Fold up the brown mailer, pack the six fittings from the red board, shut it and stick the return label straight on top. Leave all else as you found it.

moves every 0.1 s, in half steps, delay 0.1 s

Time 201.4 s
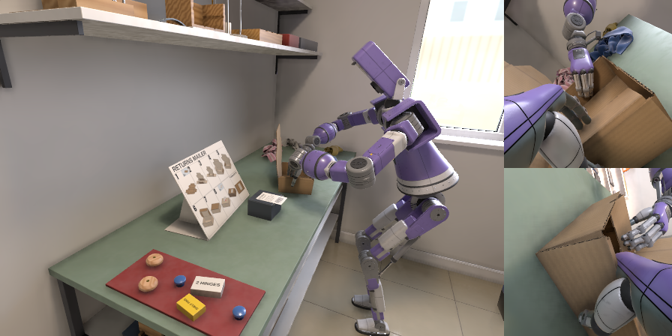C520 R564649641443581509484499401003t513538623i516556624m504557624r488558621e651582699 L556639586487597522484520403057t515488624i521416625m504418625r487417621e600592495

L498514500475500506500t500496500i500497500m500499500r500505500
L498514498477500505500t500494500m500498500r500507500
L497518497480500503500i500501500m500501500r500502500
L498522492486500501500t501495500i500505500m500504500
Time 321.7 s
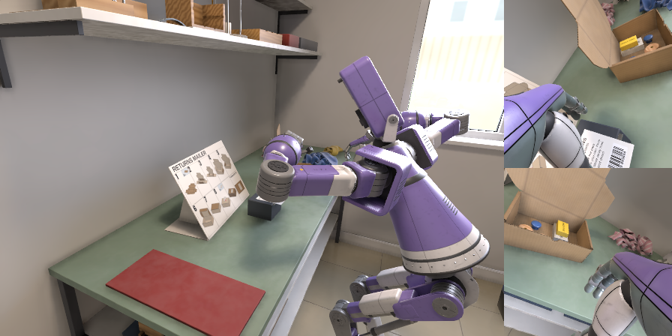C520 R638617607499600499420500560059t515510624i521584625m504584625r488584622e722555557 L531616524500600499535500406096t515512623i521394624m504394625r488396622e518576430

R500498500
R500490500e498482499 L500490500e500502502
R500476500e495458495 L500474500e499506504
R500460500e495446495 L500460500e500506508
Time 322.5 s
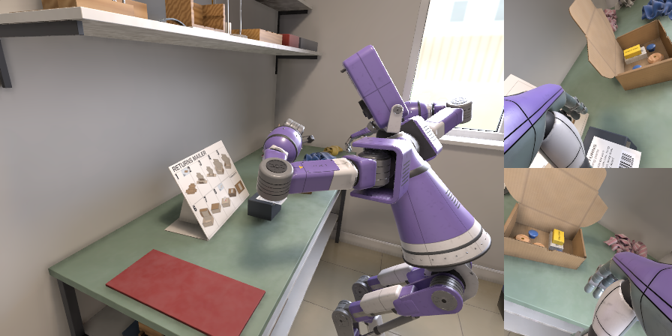C520 R638604607499600500420499560059t515510624i521584625m504584625r488584622e721540556 L531603524499600500535501406096t515512623i521394624m504394625r488393621e518575432

R500456500e500456502 L500456500e504482507
R500458500e500454502 L500458502e504482507
R500460500e500454502 L500462500e506482507
R500466500e500456506 L500468500e508488506
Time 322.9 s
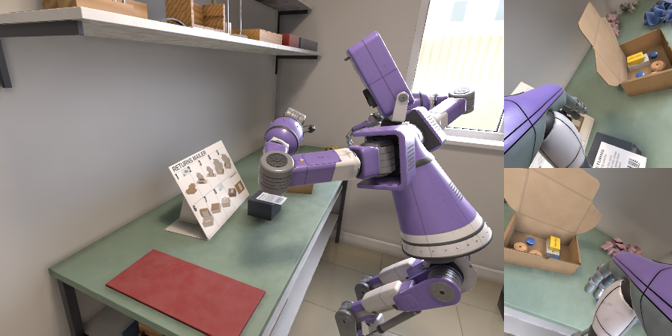C520 R638595607499600500420499560059t515510624i521584625m504584625r488584622e721530556 L531593524499600500535500406096t515512623i521394624m504394625r488393621e518571434

R500478500500500498500e498460509 L500480500500500498500e509494504
R500494500e496476507 Le505508505
R500502500
L500502500
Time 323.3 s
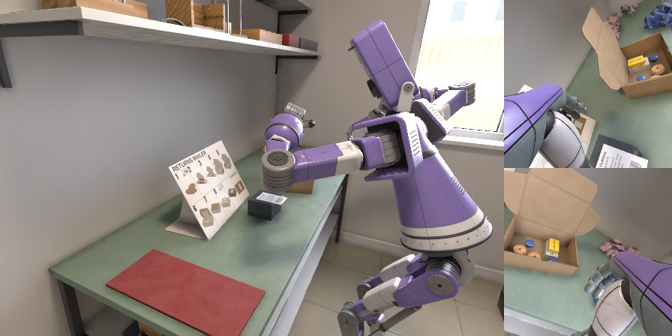C520 R638592607500600499420500560059t515510624i521584625m504584625r488584622e721525558 L531592524500600500534500406096t515512623i521394624m504394625r488393621e520571434

hold
L500498500
hold
B500499501
B500497502
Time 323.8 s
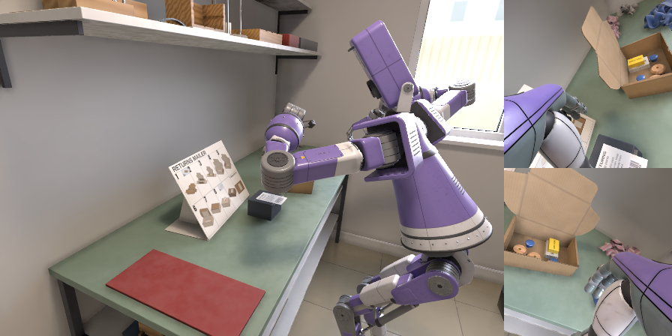C520 R638592607499600499420500560059t515510624i521584625m504584625r488584622e721525558 L531591524500600500535500406096t515512623i521394624m504394625r488393621e520571434

B501494504
B501491506
B501487508
B501484509
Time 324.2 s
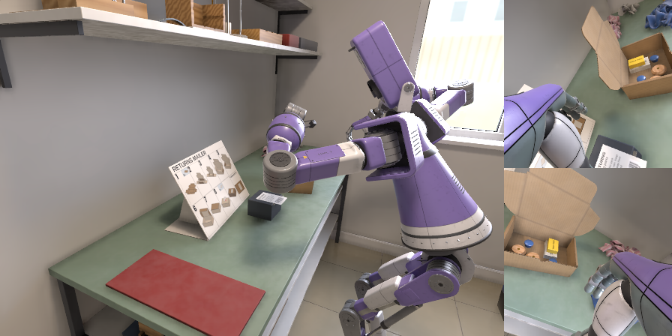C520 R638592610500600499419500559059t515510624i521584625m504584625r488584622e722525562 L532591525500600500536500407096t515512623i521394624m504394625r488393621e523571435

B502482511
B502480513
B502476516
B502474517
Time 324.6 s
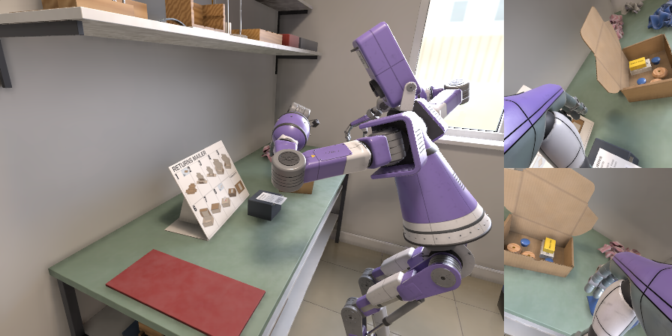C520 R638592617500600500417500556059t515510624i521584625m504584625r488584622e724525572 L536591528500600500540500408096t515512623i521394624m504394625r488393621e529571438

B503472518
B503470519
B503468520
B503466522
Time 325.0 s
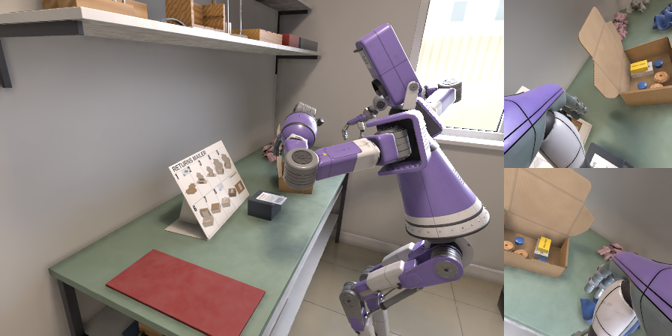C520 R637592627500600499414500551059t515510624i521584625m504584625r488584622e726525587 L540591533500600500545500411096t515512623i521394624m504394625r488393621e539571442

B503465523
B504463524
B504463524
B504461525
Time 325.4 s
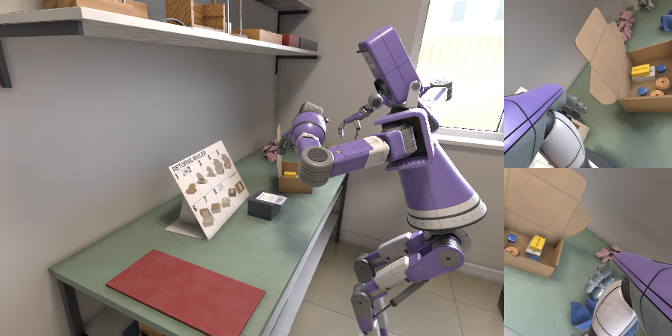C520 R636592640500600499410500545059t515510624i521584625m504584625r488584622e726525606 L546591539500600500551500414096t515512623i521394624m504394625r488393621e551571448

B504461525
R500500500 B504460526
B504460526
B504460526
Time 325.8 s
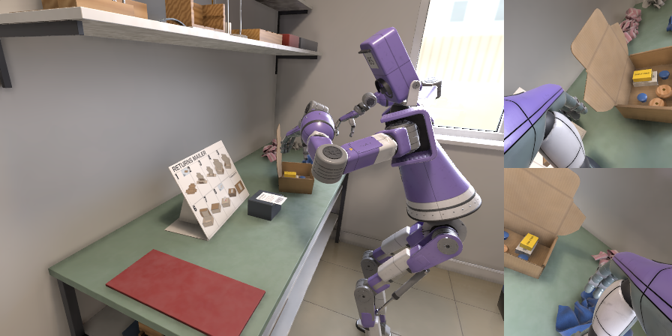C520 R633592653500600499407500538059t515510624i521584625m504584625r488584622e726525626 L551591545500600500558500418096t515512623i521394624m504394625r488393621e563571455

B504460526
B504461525
B504461524
B504462524
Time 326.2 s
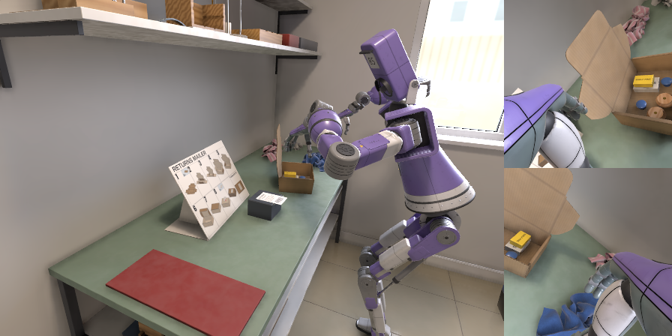C520 R630592664500600499405500531059t515510624i521584625m504584625r488584622e725525641 L555591551500600500563500422096t515512623i521394624m504394625r488393621e572571462

B504464523
B503466522
B503468521
B503470520
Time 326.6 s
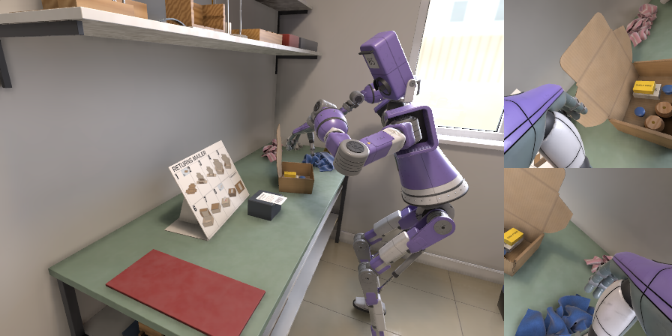C520 R625592677500600499403500524059t515510624i521584625m504584625r488584622e721525664 L559591559500600500569500427096t515512623i521394624m504394625r488393621e584571472

B503472518
B502473517
B502476515
B502479514
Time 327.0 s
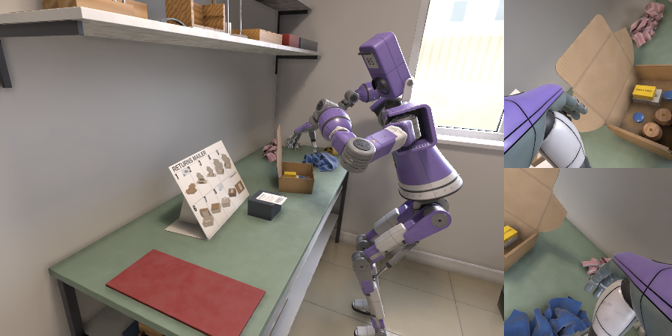C520 R622592686500600499402500519059t515510624i521584625m504584625r488584622e718525677 L562591564500600500572500431096t515512623i521394624m504394625r488393621e591571478

B502482512
B501484510
B501487508
B501490506
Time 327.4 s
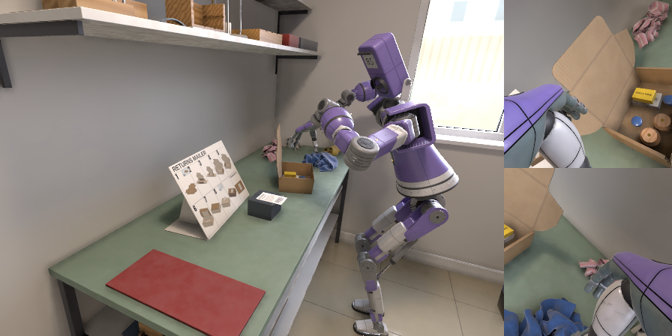C520 R619592690500600499401500516059t515510624i521584625m504584625r488584622e716525684 L563591567500600500574500433096t515512623i521394624m504394625r488393621e594571482

B501493505
B500496503
hold
hold
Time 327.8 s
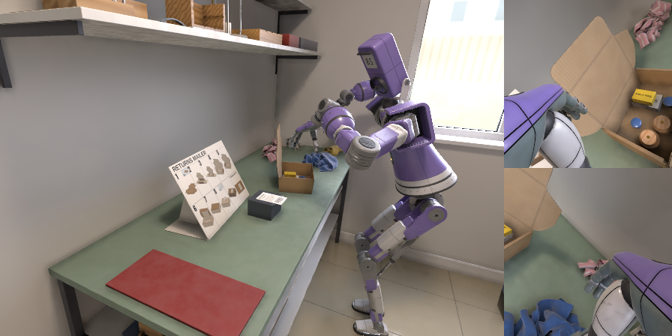C520 R619592692500600499401500515059t515510624i521584625m504584625r488584622e715525688 L564591568500600500575500434096t515512623i521394624m504394625r488393621e596571484

hold
hold
hold
hold
hold
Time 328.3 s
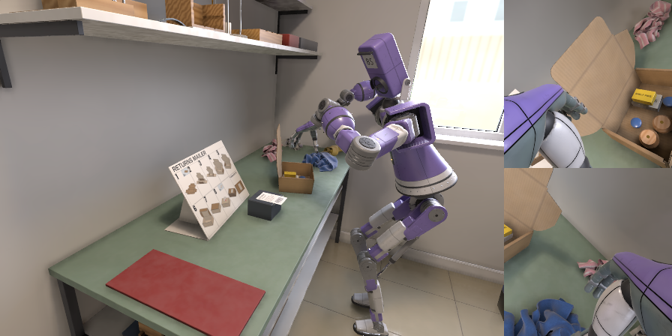C520 R619592692500600499401500515059t515510624i521584625m504584625r488584622e715525688 L564591568500600500575500434096t515512623i521394624m504394625r488393621e596571484

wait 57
E499500
E485507
E459518
E435529
E426532
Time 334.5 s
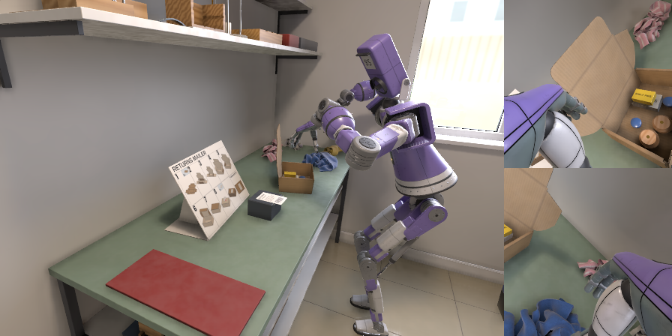C520 R619592692500600499401500515059t515510624i521584625m504584625r488584622e715525688 L564591568500600500575500434096t515512623i521394624m504394625r488393621e596571484

E442525
hold
hold
hold
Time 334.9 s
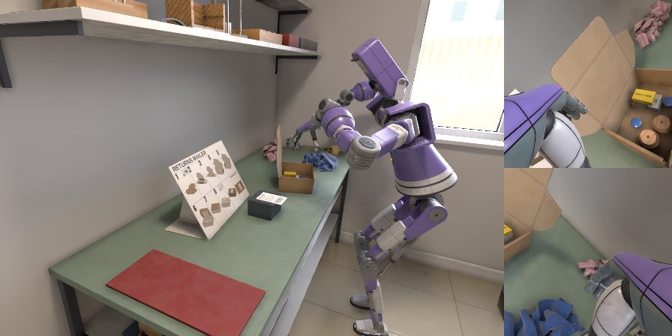C520 R619592692500600499401500515059t515510624i521584625m504584625r488584622e715525688 L564591568500600500575500434096t515512623i521394624m504394625r488393621e596571484

hold
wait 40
R498500498
R494504497498498500500e495512509
R485508491496496500500e492526519
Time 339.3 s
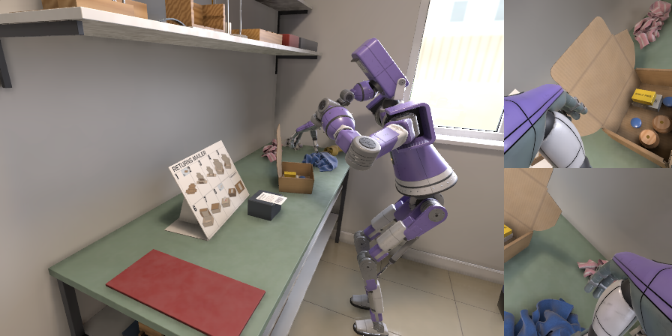C520 R618592692500600499401500515059t515510624i521584625m504584625r488584622e715525688 L564591568500600500575500434096t515512623i521394624m504394625r488393621e596571484

R475510486496494500500e485542529
R466510483494494501500e475548534
R460510477494492501500e467560539
R451510470494490501500e456566542
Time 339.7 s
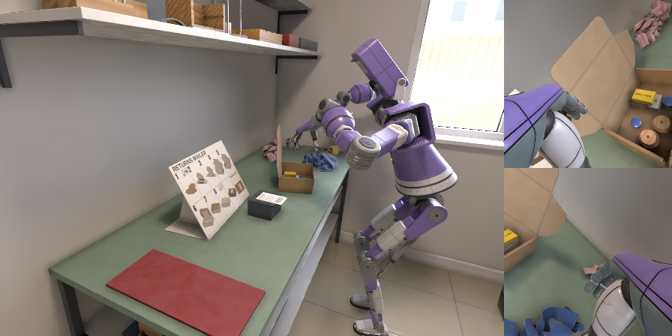C520 R613594688500600495401500511059t515510624i521584625m504584625r488584622e711533693 L564591568500600500575500434096t515512623i521394624m504394625r488393621e596571484

R442508463496488502500e441572541
R436504458496488502500e431574538
R431498450498486502500e417576536
R429490448500486502500
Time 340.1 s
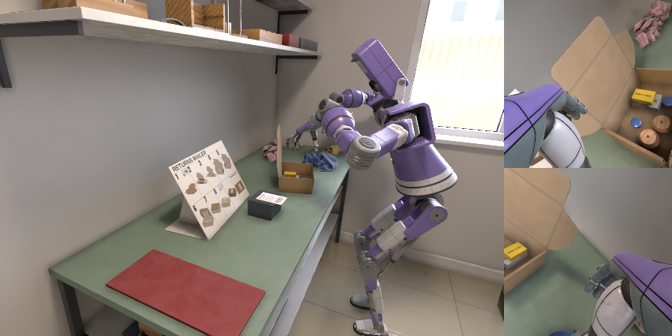C520 R598595679499600492400499500059t515510624i521584625m504584625r488584622e695552704 L564591568500600500575500434096t515512623i521394624m504394625r488393621e596571484

R426484440502488504500
R430478438502490504500
R434472436504488504500
R440468437505490506500e399528491
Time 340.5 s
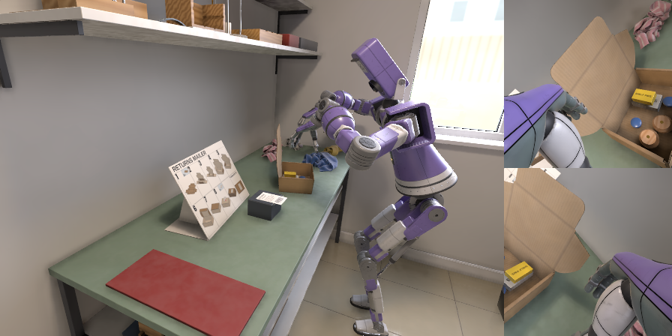C520 R583591666498600493400497491059t515510624i521584625m504584625r488584622e672564706 L564591568500600499575500434096t515512623i521394624m504394625r488393621e596571484

R446468439507492505500
R455466442507492505500
R465470447504494504500
R472474458504496504500
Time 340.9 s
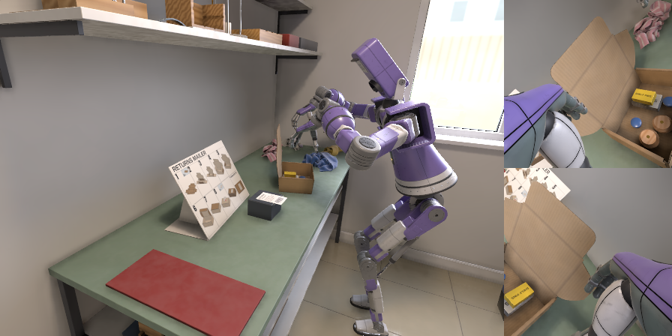C520 R573584653495600497401495486059t515510624i521584625m504584625r488584622e654566702 L564591568500600500575500434096t515512623i521394624m504394625r488393621e596571484

R481480470504498504500
R488488481502498504500
R495496490
hold
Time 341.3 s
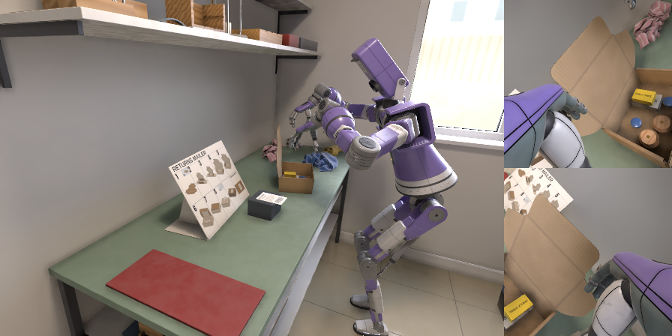C520 R570581649493600499402493484059t515510624i521584625m504584625r488584622e648566700 L564591568500600500575500434096t515512623i521394624m504394625r488393621e596571484

hold
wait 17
R496498496500502500500t500502500m500499500 L496500498500498500500
R475486472500508498500t500507500i500495500m500495500r500495500 L474498496502488504500
R451476444500516496500 L449496493507478509500
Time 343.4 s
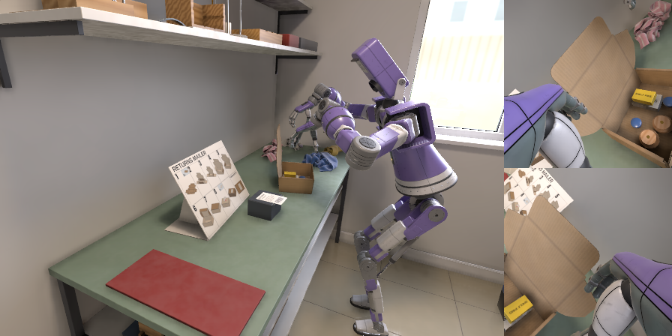C520 R569581648493600499401493485058t515511624i521584625m504584625r488584622e644566698 L563591568500600500576500435096t515513623i521394624m504394625r488393621e596571484

R437472427499520494500i500495500m500495500r500495500 L435496488509472511500
R437470427500520496500t500503500i500498500m500499500r500496500 L433498488507472511500
R440470431502520496500t501515498i500491499m500495499 L431506494507474511500
R440470431502520496500t500503500i500498500m500498500 L428518500507476509500
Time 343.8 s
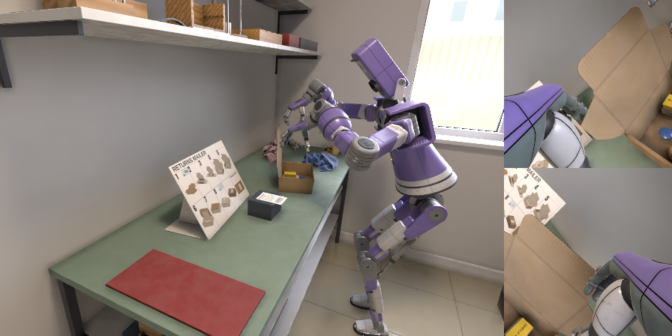C520 R557574633497600499400497499046t515517624i521578625m504579626r488578622e623562684 L549590566491600504587509451096t515513623i521394624m504394625r488393621e595573485

R437472429500520496500t501513498i500491499m500494499 L438542506505484506500
R438478435500518498500t500498500i500499500m500498500r500497500 L457564512
R440502455500514500500t500502500i500496500m500493500r500492500 L477576514
R446530481500508500500t499500501i500497500m500496500r500490500e479500464 L493570513e508526499
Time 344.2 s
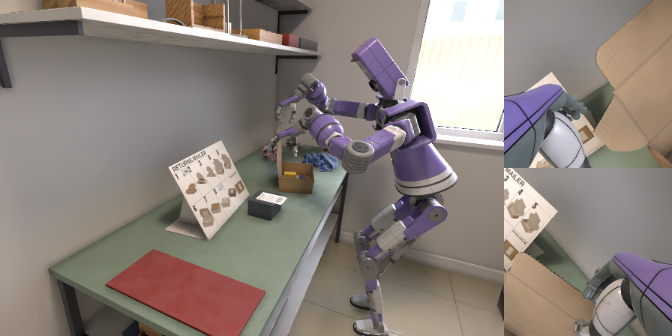C520 R544569619500600500401500513031t516526623i521571625m504574625r488575622e609556667 L537600568488599506591513460096t515513623i521394624m504394625r488393621e594579489

R465548495t499501501i500496500m500496500r500495500 L499546508
R484552499t500502500i500496500m500495500r500496500 L500516502
R496536502i500499500m500499500
Rt501515496i500493498m500496499
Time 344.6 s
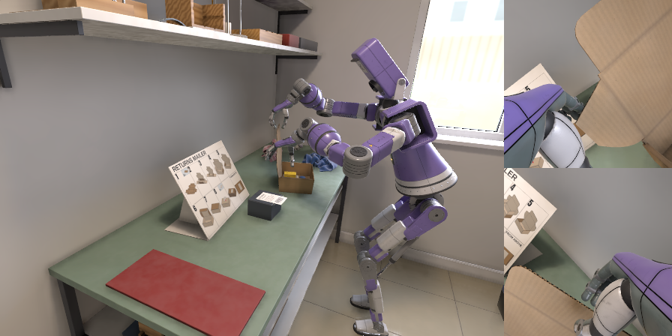C520 R537579618501600500401501516025t515527624i521567625m504567625r488567622e608560666 L537608569488599506591514460096t515513623i521394624m504394625r488393621e595581489

Rt500501500i500499500m500499500
Rt501510497i500495499m500496499r499496500
Rt499494502i500503502m500500501r499498500
Rt500499502i500498501m500496501r500495500
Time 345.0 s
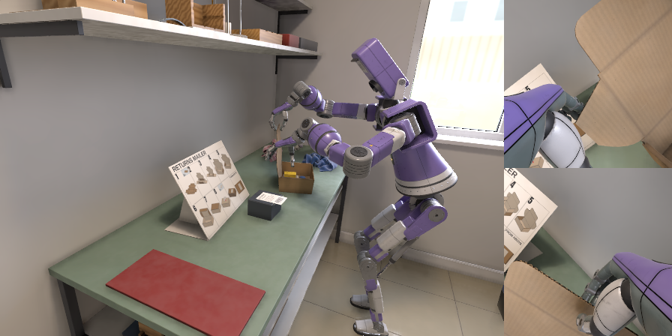C520 R537579618500600500401500516013t516535622i521563624m504565624r487564622e609560666 L537608569488599506591514460096t515513623i521394624m504394625r488393621e595581489

Ri500498501r500495500
Rt500502501i500495500m500495500r500495500
Rt500505500i500494500m500494500r500495500
Rt500506500i500495500m500494500r500495500
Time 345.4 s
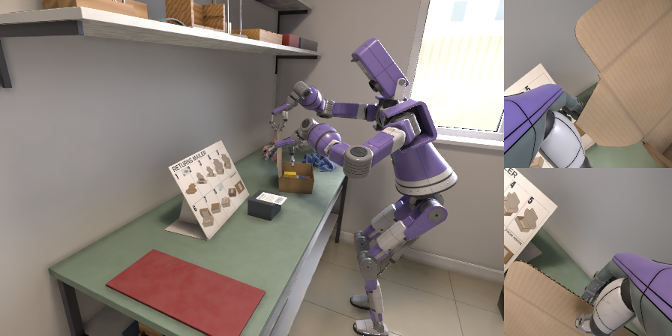C520 R537579618500600500401500516012t515533625i521561626m504561626r487559622e609560666 L537608569488599506591514460096t515513623i521394624m504394625r488393621e595581489

Rt500506500i500494500m500494500r500495500
Rt500505500i500494500m500494500r500494500
Rt500506500i500494500m500495500
Rt501514495i499493497m501496498r501497499
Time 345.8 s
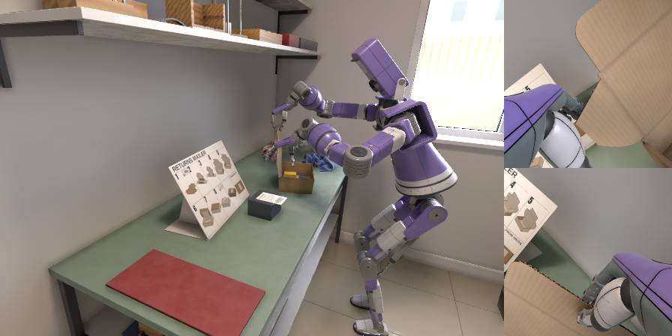C520 R537579618500600500401500516001t515538625i521554626m504554626r487553622e609560666 L537608569488599506591514460096t515513623i521394624m504394625r488393621e595581489

Rt503529485i499486492m501493495r501494498
R500504500t506540476i498480488m501490493r501493497
R500508500t505538478
R500514500i497479489m501489494r501492496
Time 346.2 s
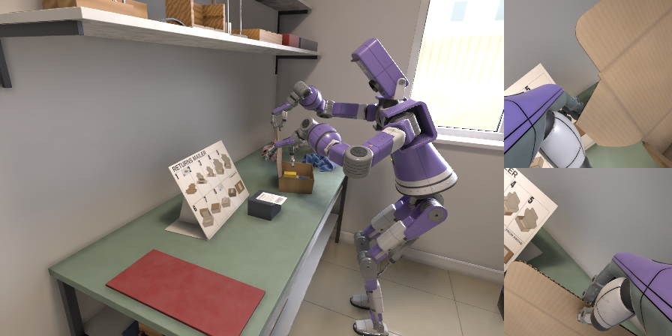C520 R537580618500600500401500515000t515541624i522552625m504553625r487553622e609560666 L537608569488599506591514460096t515513623i521394624m504394625r488393621e595581489

R500516500
hold
hold
hold
hold
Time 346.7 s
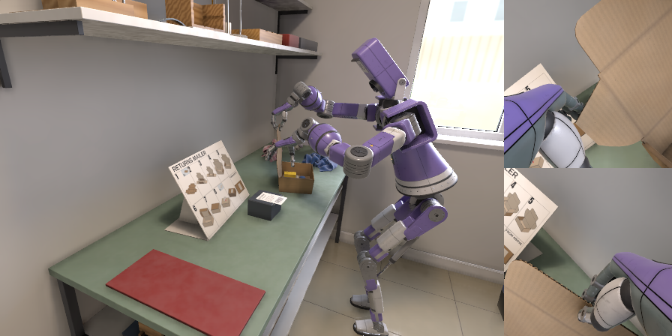C520 R537580618499600500401500515000t515541624i522552625m506553625r487553622e609560667 L537608569488599506591514460096t515513623i521394624m504394625r488393621e595581489

hold
L517498492500504502500
L537498485500510504500
L548500478503520508500
L553502481507528509500
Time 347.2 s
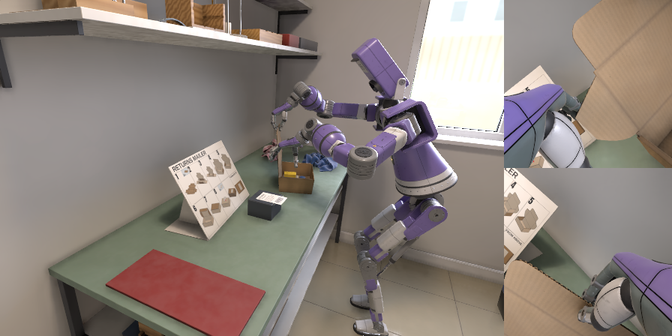C520 R537580618500600500401500515000t515541624i522552625m506553625r487553622e609560667 L543608566484598508587517453096t515513623i521393624m504394625r488393621e600580482

L554502495507532509500
L553502511507532509500i501503501
L547502528507520509500
Rt506538478i498480490r502491496 L538502543507508505500i501503501
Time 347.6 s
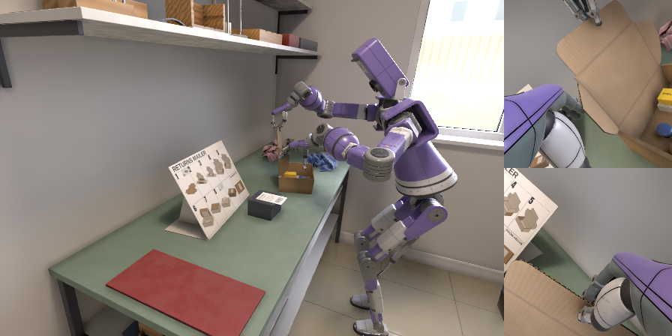C520 R537580618500600500401500515000t515541624i522552625m506553625r487553622e609560667 L554608568479596516574526438096t515513623i520394624m504394625r488393621e608579475

L525502552504500504500
L515504553502494504500
L508504547502486504500i503501500
L504504542502478502500i503500500e467532553
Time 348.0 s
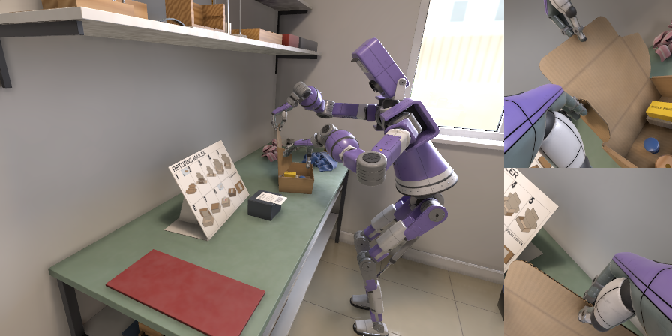C520 R537580618500600500401500515000t515541624i520552625m506553625r487553622e609560667 L558609578476595518576530443096t515513623i520397625m504394625r488393621e603586483

L501504538502474502500i503498499
L499502538500472502500
L497502534500474502500i502496499
L493500533500474502500
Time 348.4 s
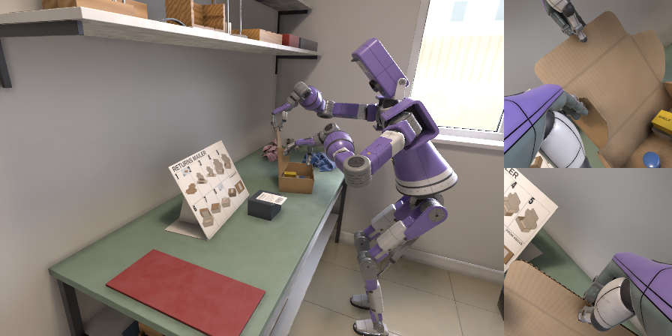C520 R537580618500600500401500515000t515541624i520552625m506553625r487553622e609560667 L559609586472595514585532459096t515512623i522397624m504394625r488393621e596593496

L491502529500476502500i501498499
L489502529500476504500i501500499
L487504531500472504500i500501500
L485504533500470502500i500501501
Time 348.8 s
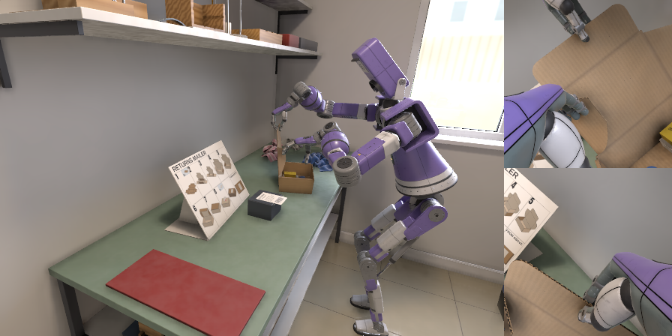C520 R537580618499600500401499515000t515541624i520552625m506553625r487553622e609560667 L557610591468594509591534476096t515512623i522398624m504394625r488393621e592597509

L488502523500480502500i500502501
Rr502490495 Li500503501
Li500503501
Li499504501
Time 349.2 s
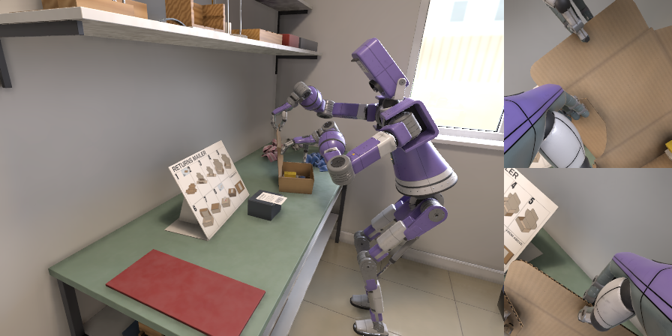C520 R537580618499600500401499515000t515541624i520552625m506553625r487553622e609560667 L556610594466594506592535484096t515512623i522402626m504394625r488393621e591599516

hold
Li500495499
Li500491498
Li500491498m501498500
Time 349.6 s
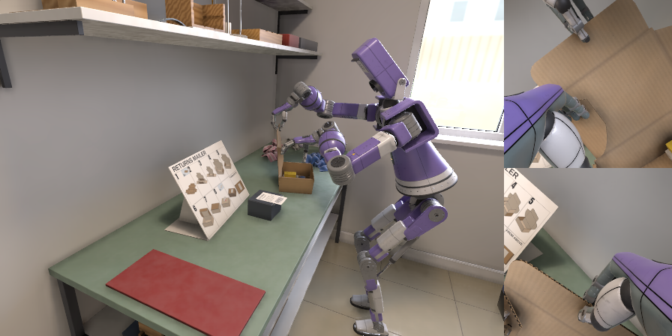C520 R537580618499600500401499515000t515541624i520552625m506553625r487553622e609561667 L556610594466594506592535484096t515512623i521401626m504394625r488393621e591599516

Li500493498
Li500494498
Li500495498m500501500
Li500495498
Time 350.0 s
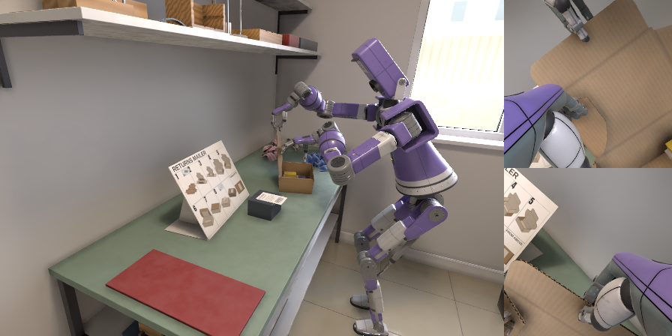C520 R537580618499600500401499515000t515541624i520552625m506553625r487553622e609561667 L555610594466594506592535484096t515512623i521395625m505393625r488393621e591599516

Li501496498
L498502498500502498500i501495498
L504500482500516498500i501494498e504486459
L511498465498530498500
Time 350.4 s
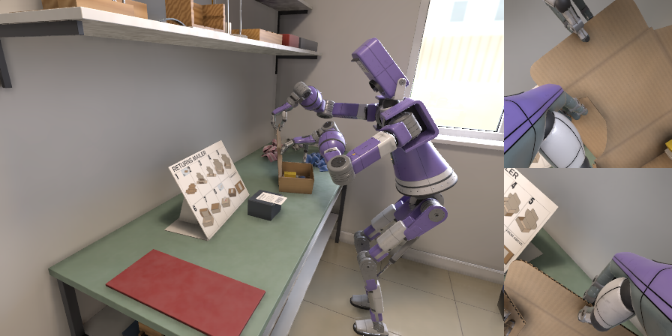C520 R537580618499600500401499515000t515541624i520552625m506553625r487553622e609561667 L556610593467594507592534479096t515513623i521395624m504394625r488393621e591598512

L512496453498538496500
L510496451500538496500
L505496447500540496500
L499498442497538494500i500499500
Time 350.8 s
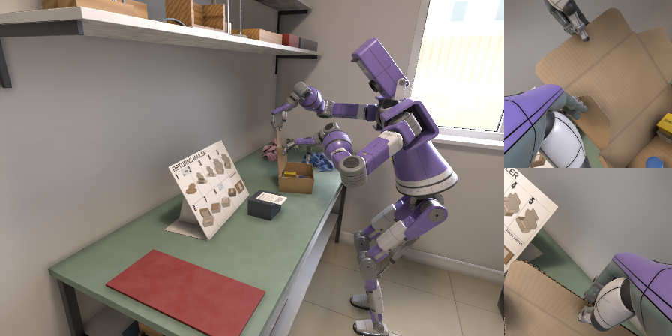C520 R537580618499600500401499515000t515541624i520552625m506553625r487553622e609561667 L558609583472595515583532454096t515513623i522391623m504394625r488393621e598591491

Rm499489495r503489494 L488498429497534494500i500501500
L479498422497528494500i500502501
L483496445500516496500i500503501
Rm500491496r501491495 L492498479
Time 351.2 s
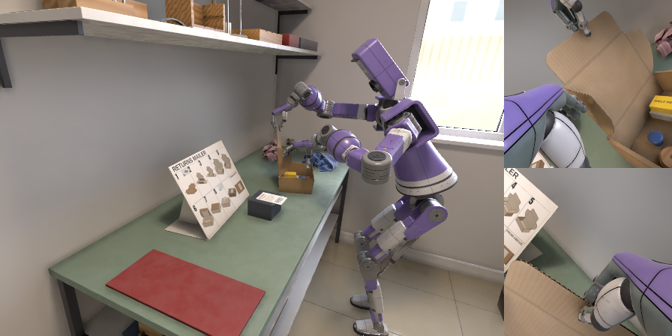C520 R537580618499600500401499515000t515541624i520552625m504553625r489553621e609561667 L556608570478596517574528439096t515513623i521392623m504394625r488393621e607581477

hold
hold
Rt507537479m501493497r501492495
hold
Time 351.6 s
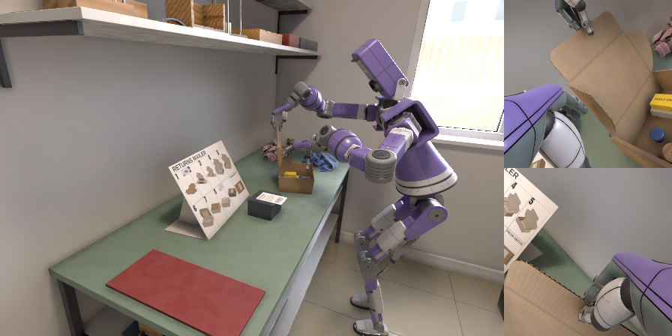C520 R537580618499600499401499515000t515541624i520553625m503553625r488553621e609561667 L556608569479596518574528438096t515513623i521394624m504394625r488393621e609579474

hold
Rr500493496
R500510500t503520492i500490496m501496498r500496498
R500500500t500499500i500499500m500499500r501500500
R500498500i500501500m500501500r501501500 L501478506496496496500t500489502i500510501m500506500r500506500e483490512
R500498500t500499500i500501500m500502500r500501500 L505436516491486489500t500483502i500516501m500511500r500512500e451480537
R503484506t500502500m500500499 L510408523488478483500t500484501i500515501m500512500r500513500
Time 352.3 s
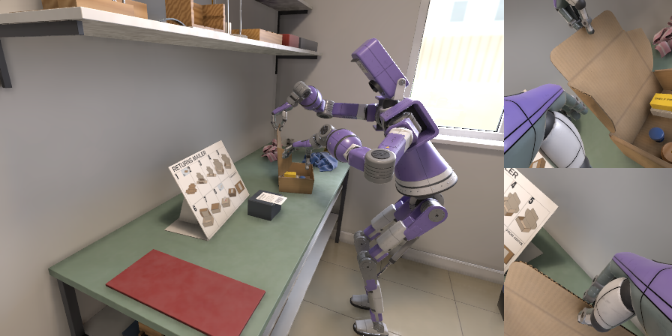C520 R537579618500600500401500515001t515538624i520554625m503554626r489554621e609560666 L556605569480597516576525440093t515507624i521401625m504397625r488397621e604577477

R505456516500498502500t500501500m500501500 L512398525488474481500t500488500i500513500m500512500r500513500
R517452535500496502500t500494500i500507500m500507500r500505500 L505406534488474481500t500489500i500513500m500512500r500513500
R531476559500492504500t501487499i500515500m500511500r500509500 L493418551491474485500t500488500i500512500m500512500r500513500
R539498581501490506500t500482500i501518500m501517500r500514500e553510574 L478434572493476489500t500494500i500505500m500512500r500511500
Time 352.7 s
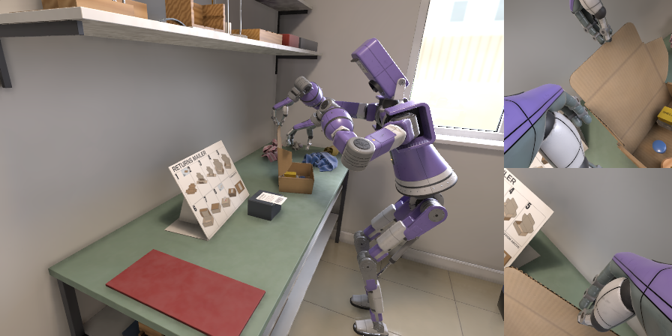C520 R539573621499600500401499514003t515538625i520556625m503557625r488556621e610557668 L558587574490599507587512452063t515492624i521417625m504411625r488412621e592572490

R542506591501488506500t500482500i501518500m501518500r500516501e565516580 L468450587495478492500t500497500i500503500m500505500r500505500
R542508587500488504500t500482500i501517500m501517500r500519501e569518572 L464464590495478494500t500498500m500505500r500503500e459446608
R542508585500488504500t500482500i500517500m500517500r499521500e572518566 L462468588498478496500t500492499i499506499m500501499e473438599
R541520579501488506500t500482500i500517500m500517500r499521500 L460468588500480498500t500499500i500501500m500502500e483446600
